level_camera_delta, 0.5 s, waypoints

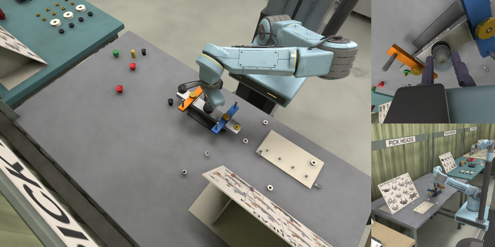R 85 678 496, 0 100 0, 40 0 -92, 33. Base. Camera 775, 1 86 50, 100 -1 0

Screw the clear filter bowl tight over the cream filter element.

R516499498501616502468 B500500500
